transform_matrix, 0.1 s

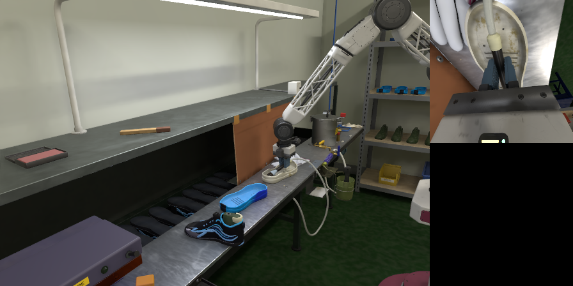R 709 311 50, -2 -10 -99, -100 9 1, 15. Camera 75 1616 602, 61 -74 -29, -78 -63 -4
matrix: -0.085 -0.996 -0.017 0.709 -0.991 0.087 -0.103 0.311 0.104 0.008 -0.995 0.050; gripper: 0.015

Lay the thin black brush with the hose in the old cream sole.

matrix: -0.084 -0.996 -0.016 0.709 -0.991 0.086 -0.103 0.311 0.104 0.007 -0.995 0.039; gripper: 0.027
